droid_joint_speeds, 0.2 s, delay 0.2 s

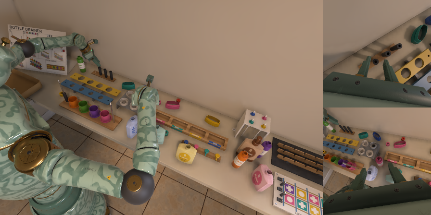R joints 109 70 -89 114 -100 71 -20, 508 -251 288, 45 46 -77, 71 -70 0, 61. L joints 92 45 -94 56 -96 67 -41, 670 366 114, 39 -23 -89, -50 -86 0, 36. Torso joints 342. Base. Camera 80 -655 902, 55 39 -74, 65 -76 8

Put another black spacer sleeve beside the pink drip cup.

[0.00, 0.00, 0.00, 0.00, 0.00, 0.00, 0.00, 0.44, -0.05, 0.00, 0.01, -0.02, 0.01, -0.04, -0.01, 0.67, 0.000, 0.000, 0.000, 0.00]
